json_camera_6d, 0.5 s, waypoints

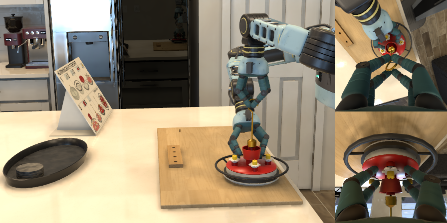R 249 126 1517, 4 91 -41, 100 -3 4, 52, tips 19 -34 131, 19 34 131, -19 34 131, -19 -34 131. L 245 -27 1445, 1 97 24, 91 9 -41, 0, tips 19 7 129, 19 -8 129, -19 -6 129, -19 9 129. Base. Camera 567, -2 -97 -24
{"right": {"position": [0.249, 0.126, 1.517], "rotation": [-0.021, 0.412, 0.911, 0.999, -0.027, 0.035], "gripper": 0.052, "thumb": [0.019, -0.034, 0.131], "index": [0.019, 0.034, 0.131], "middle": [-0.019, 0.034, 0.131], "ring": [-0.019, -0.034, 0.131]}, "left": {"position": [0.245, -0.027, 1.445], "rotation": [0.418, -0.224, 0.880, 0.908, 0.089, -0.409], "gripper": 0.000, "thumb": [0.019, 0.007, 0.129], "index": [0.019, -0.008, 0.129], "middle": [-0.019, -0.006, 0.129], "ring": [-0.019, 0.009, 0.129]}, "base": [0.000, 0.000, 0.000]}

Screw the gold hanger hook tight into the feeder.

{"right": {"position": [0.249, 0.135, 1.519], "rotation": [-0.011, 0.412, 0.911, 0.999, -0.027, 0.024], "gripper": 0.051, "thumb": [0.020, -0.033, 0.131], "index": [0.019, 0.035, 0.131], "middle": [-0.019, 0.034, 0.131], "ring": [-0.019, -0.034, 0.131]}, "left": {"position": [0.245, -0.026, 1.445], "rotation": [-0.608, -0.177, 0.774, 0.794, -0.164, 0.586], "gripper": 0.025, "thumb": [0.018, 0.020, 0.131], "index": [0.019, -0.020, 0.131], "middle": [-0.019, -0.020, 0.130], "ring": [-0.019, 0.020, 0.131]}, "base": [0.000, 0.000, 0.000]}
